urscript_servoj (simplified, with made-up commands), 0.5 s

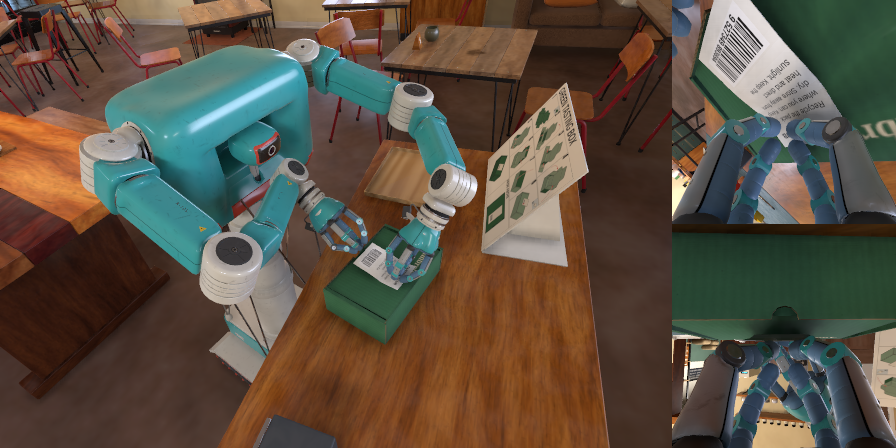R joints 73 17 -86 122 15 -110 64, 404 -7 111, 83 3 -56, 37 71 60, 16, tips 0 -15 123, 15 0 123, 0 14 123, -15 0 123. L joints 77 24 -69 60 111 -70 -43, 512 -16 91, -22 -55 -81, -13 84 -53, 12, tips 0 12 121, 13 0 123, 0 -13 123, -14 0 124. Torso joints 407. Base. Camera 768 -484 719, -49 56 -67, 79 60 -8
right: servoj([1.2771, 0.3054, -1.5070, 2.1225, 0.2599, -1.9258, 1.1105])
right: rq_move(224)
right: set_thumb([0.000, -0.015, 0.123])
right: set_index([0.015, 0.000, 0.123])
right: set_middle([0.000, 0.014, 0.123])
right: set_ring([-0.015, 0.000, 0.123])
left: servoj([1.3420, 0.4105, -1.1958, 1.0491, 1.9429, -1.2215, -0.7577])
left: rq_move(231)
left: set_thumb([0.000, 0.012, 0.121])
left: set_index([0.013, 0.000, 0.123])
left: set_middle([0.000, -0.013, 0.123])
left: set_ring([-0.014, 0.000, 0.124])
set_torso([0.407])
set_base([0.000, 0.000, 0.0000])

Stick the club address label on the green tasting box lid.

right: servoj([1.2782, 0.3089, -1.5043, 2.1126, 0.2619, -1.9133, 1.1054])
right: rq_move(223)
right: set_middle([0.000, 0.015, 0.123])
right: set_ring([-0.014, 0.000, 0.123])
left: servoj([1.3270, 0.3985, -1.2077, 1.0292, 1.9361, -1.2237, -0.7685])
left: rq_move(178)
left: set_thumb([0.000, 0.038, 0.129])
left: set_ring([-0.030, 0.000, 0.129])
